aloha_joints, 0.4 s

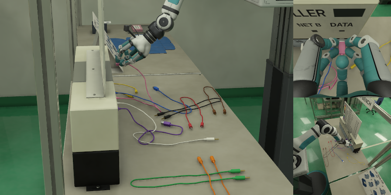R joints -22 67 86 -136 25 -61, 765 208 185, 74 -2 -67, -55 -58 -60, 23, tips 0 -25 147, 23 -8 147, 10 9 146, 13 -17 93, -12 -7 145. Torso joints 970. Base. Camera 897 2068 716, -12 -93 -35, -99 13 0
[-0.387, 1.171, 1.502, -2.375, 0.437, -1.071, 0.15, 0.000, -0.025, 0.147, 0.023, -0.008, 0.147, 0.010, 0.009, 0.146, 0.013, -0.017, 0.093, -0.012, -0.007, 0.145, 0.970, 0.000, 0.000, 0.000]

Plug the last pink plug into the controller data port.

[-0.375, 1.208, 1.447, -2.394, 0.418, -1.063, 0.05, 0.000, -0.025, 0.147, 0.023, -0.008, 0.147, -0.001, -0.001, 0.138, 0.013, -0.017, 0.094, 0.000, 0.000, 0.138, 0.970, 0.000, 0.000, 0.000]
